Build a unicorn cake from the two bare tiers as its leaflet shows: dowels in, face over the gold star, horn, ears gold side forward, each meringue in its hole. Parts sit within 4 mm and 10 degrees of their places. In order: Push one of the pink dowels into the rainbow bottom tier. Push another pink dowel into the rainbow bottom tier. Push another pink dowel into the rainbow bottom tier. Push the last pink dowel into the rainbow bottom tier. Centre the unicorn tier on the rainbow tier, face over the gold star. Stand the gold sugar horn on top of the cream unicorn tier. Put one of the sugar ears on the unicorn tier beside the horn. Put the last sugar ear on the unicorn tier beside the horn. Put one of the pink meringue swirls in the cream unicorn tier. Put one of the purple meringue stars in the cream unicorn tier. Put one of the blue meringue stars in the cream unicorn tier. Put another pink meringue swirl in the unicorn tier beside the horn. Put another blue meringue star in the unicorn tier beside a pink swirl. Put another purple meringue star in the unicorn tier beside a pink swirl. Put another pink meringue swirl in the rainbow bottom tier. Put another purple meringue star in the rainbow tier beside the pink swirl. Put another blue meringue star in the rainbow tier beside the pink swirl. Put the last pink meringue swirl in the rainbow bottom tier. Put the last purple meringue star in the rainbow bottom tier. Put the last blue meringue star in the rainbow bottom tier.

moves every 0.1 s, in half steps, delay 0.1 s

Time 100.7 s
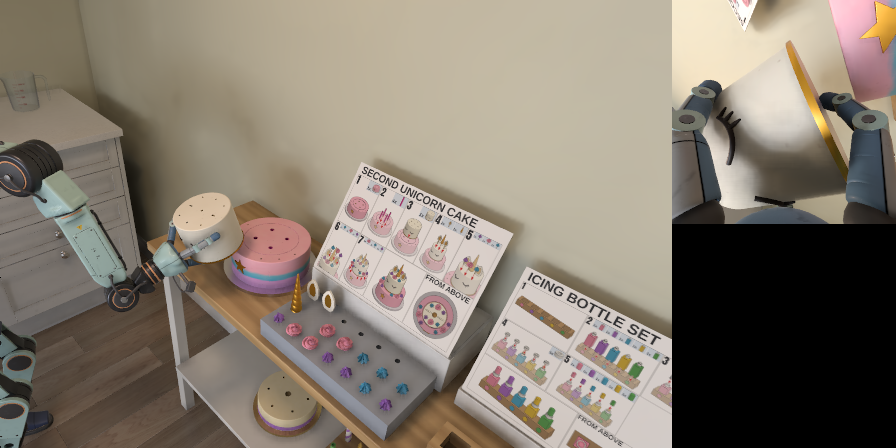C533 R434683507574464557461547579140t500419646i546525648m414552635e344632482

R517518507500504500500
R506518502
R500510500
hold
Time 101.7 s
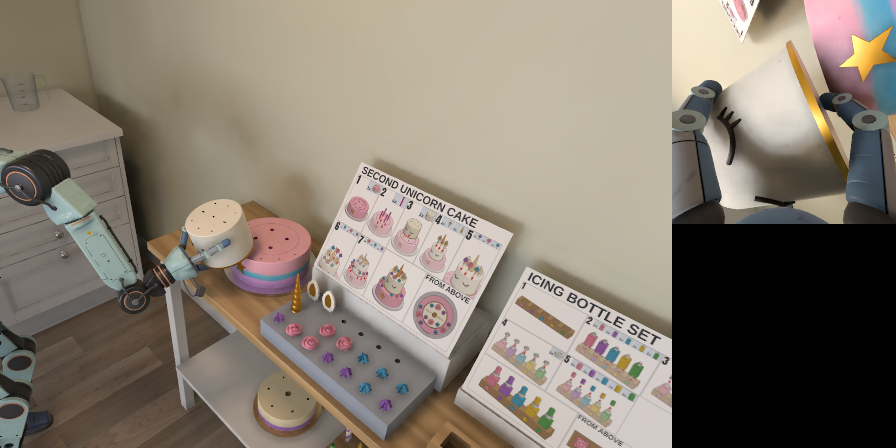C533 R439689509576465555463547580140t500419646i546526648m414552635e345639485

hold
hold
R499500502499500502500
R499508502496500505500
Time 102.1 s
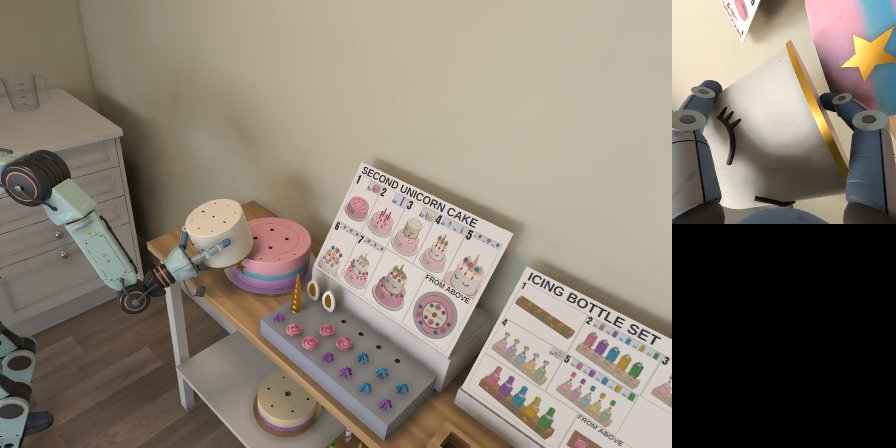C533 R439689509576464555463547581140t500419646i546526648m414552635e345639485

R501510502495500509500
R503506503493500510500
R505500505490500512500
R507496506489500518500
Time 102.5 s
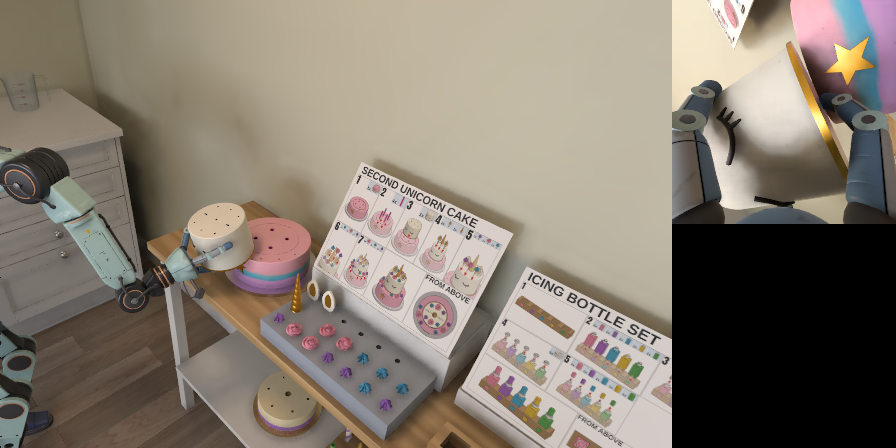C533 R440692509578472556460548578140t500419646i545526648m413552634e345637484

R508496509486500521500
R510496509486500521500
R510498509486500521500
R510498509485500523500i487493498
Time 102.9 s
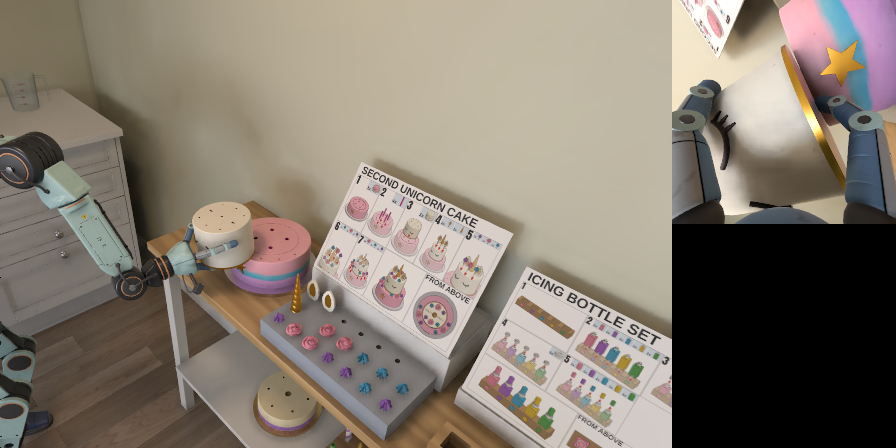C533 R441691510581489558454549574138t500418645i540523648m412552634e344628485

R508500509483500522500
R508502509483498522500
R508502509483498522500
R508502509483500522500
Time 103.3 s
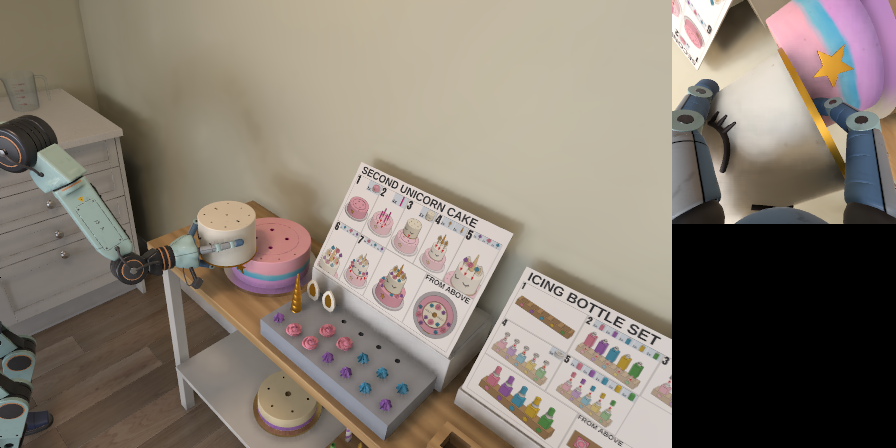C533 R443692511581507559446550568136t500416645i536521648m412553633e342619486

R508502509483500524500
R508502509485500525500
R508502509485500525500
R509502507483500524500
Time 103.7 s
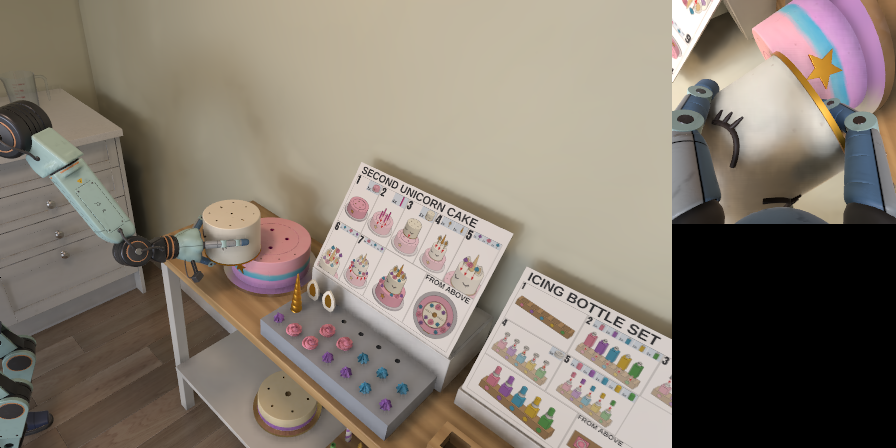C533 R444693512578526557439548563134t500416645i534520647m413553634e340612488

R507504506483500524500
R509504507485500523500
R506504508486500521500
R507502506489500518500
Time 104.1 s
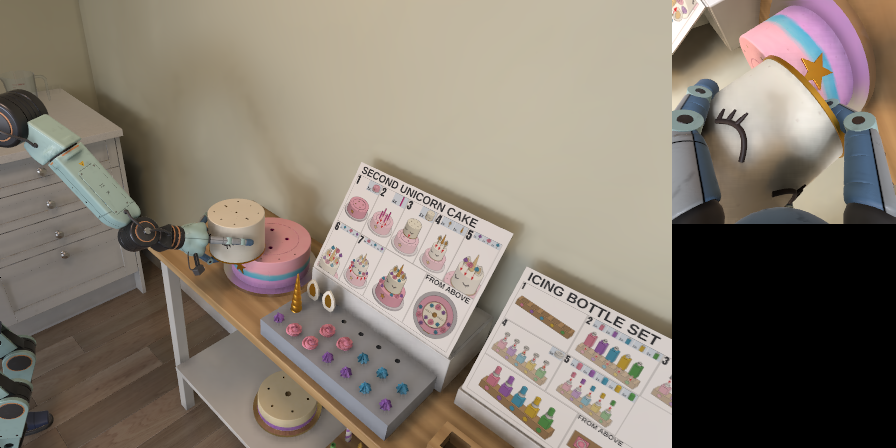C533 R445693513573543553432545558133t500416645i533519647m413554633e338607490

R503502505492500512500
hold
hold
R501506502497500503500t500505502i496497500m504495504
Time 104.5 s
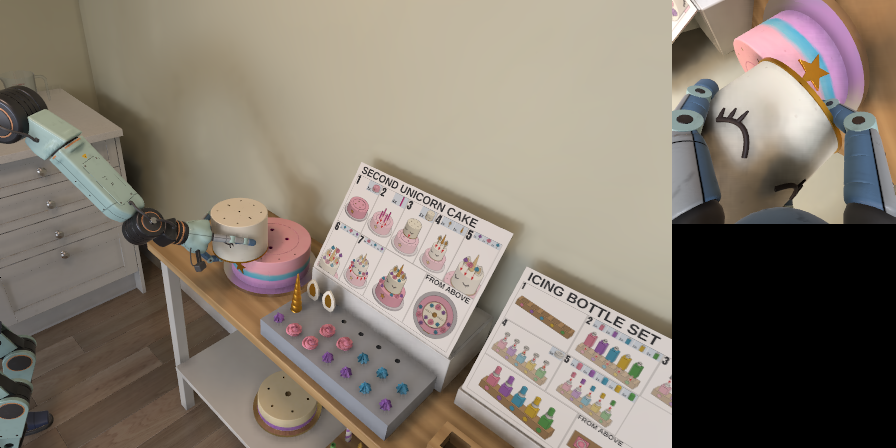C533 R446693514571548551430544556133t500416645i533519647m413553634e338605491

Rt500502501i499499500m501498502
Rt500499500i501501500m499501499
Rt500499500i503502500m497502498
Rt500498500i504503500m495502497
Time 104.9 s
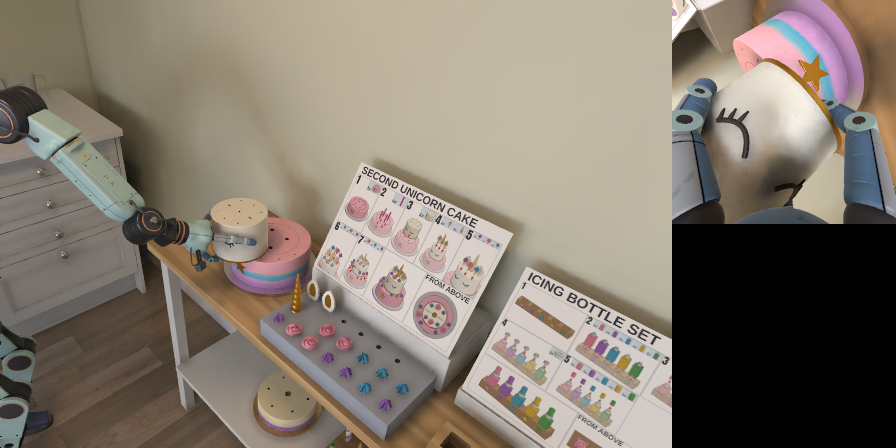C533 R446694514571549551429544555137t500414644i534520647m412555633e338605491

Rt500488493i524514499m492502495
Rt500479484i540522496m493500496
R500506500t500477479i548527486m495499497
Rt500488488i534519484m498498499
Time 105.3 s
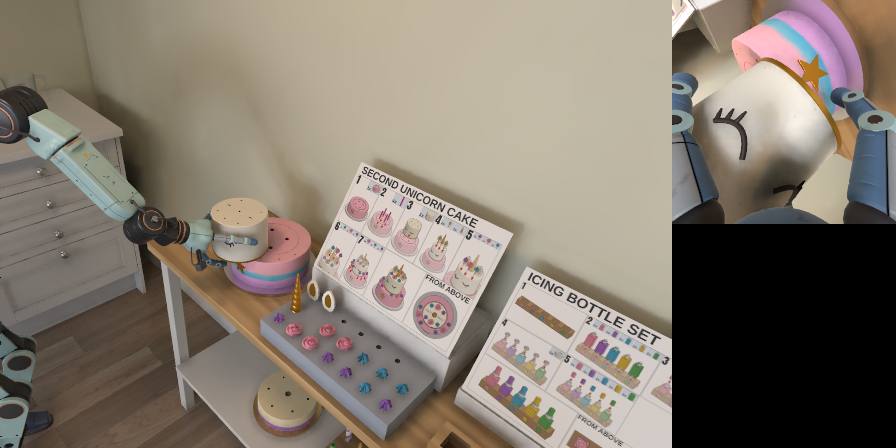C533 R446694514570550551429544555142t500396633i565538647m403557627e338605491

Rt500498497i523513484m499498500
R498500499501502502500t500503503i505502496m500498501
R483494493504510509500t500505505i499499500m501500501
R462486487507524519500
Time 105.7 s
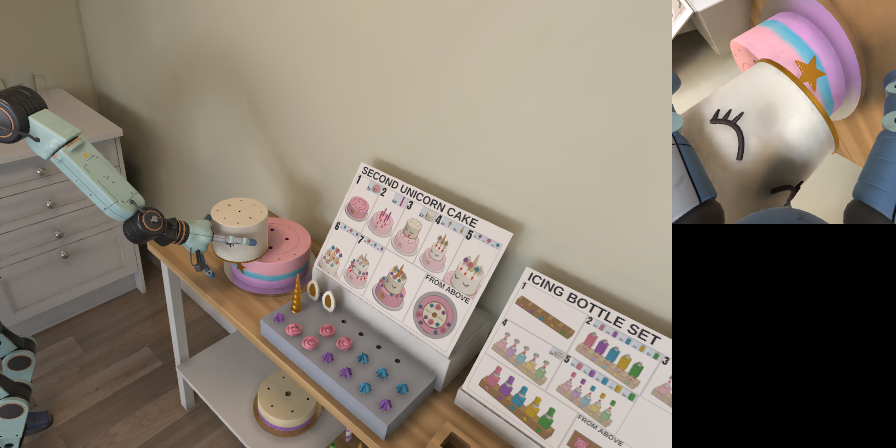C533 R445694514570550550429542557142t500394629i591552632m402555627e338605492

R431472495512540531500t500501501i500501500m505498504
R400460509518550540500t500501500i499500500m506497504
R380454526518554540500t500501500i499500500
R379456538516552538500t500501501m504498503
